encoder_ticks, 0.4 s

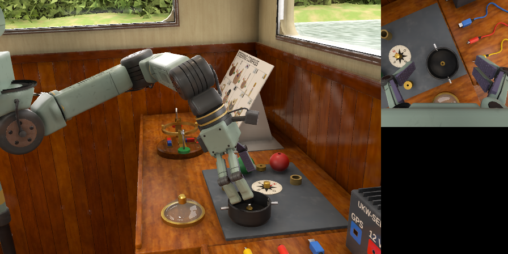R joints -24 105 81 109 95 79 -57, 708 -302 911, 39 -23 -89, -51 -86 -1, 120. Torso joints 579. Base. Camera 437 -937 1266, 22 92 -32, 97 -25 -4
1775,3246,2968,3284,3129,2944,1400,120,579,0,0,2048

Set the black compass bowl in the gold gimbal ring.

1767,3239,2970,3292,3136,2936,1398,105,579,0,0,2048
